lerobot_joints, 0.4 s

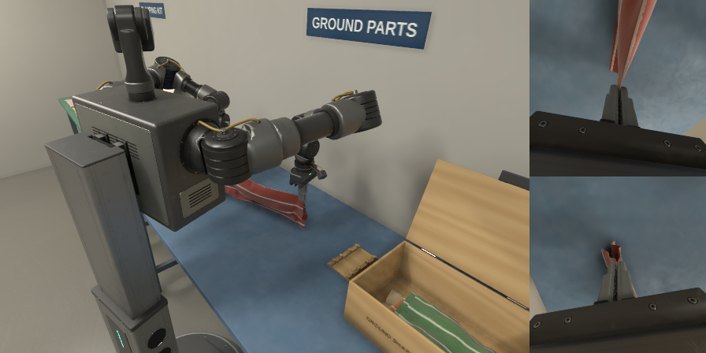R joints 97 25 -117 105 -65 0 79, 495 -196 143, 0 0 -100, -100 0 0, 2. L joints 98 28 -119 107 -64 -1 -103, 494 215 144, 0 0 -100, -100 0 0, 2. Torso joints 863. Base. Camera -370 -711 803, 68 54 -49, 62 -79 -1
{"right_j1.pos": 97.0, "right_j2.pos": 25.3, "right_j3.pos": -117.3, "right_j4.pos": 105.5, "right_j5.pos": -64.8, "right_j6.pos": 0.0, "right_j7.pos": 78.5, "right_grip.pos": 2, "left_j1.pos": 98.0, "left_j2.pos": 27.6, "left_j3.pos": -119.0, "left_j4.pos": 106.8, "left_j5.pos": -63.9, "left_j6.pos": -0.6, "left_j7.pos": -102.6, "left_grip.pos": 2, "t1.pos": 863.2, "forward.pos": 0.0, "left.pos": 0.0, "turn_left.pos": 0.0}

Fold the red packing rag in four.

{"right_j1.pos": 94.3, "right_j2.pos": 26.6, "right_j3.pos": -117.6, "right_j4.pos": 113.6, "right_j5.pos": -64.5, "right_j6.pos": -6.5, "right_j7.pos": 84.5, "right_grip.pos": 0, "left_j1.pos": 96.1, "left_j2.pos": 28.6, "left_j3.pos": -120.6, "left_j4.pos": 115.1, "left_j5.pos": -62.6, "left_j6.pos": -7.1, "left_j7.pos": -96.6, "left_grip.pos": 0, "t1.pos": 863.5, "forward.pos": 0.0, "left.pos": 0.0, "turn_left.pos": 0.0}
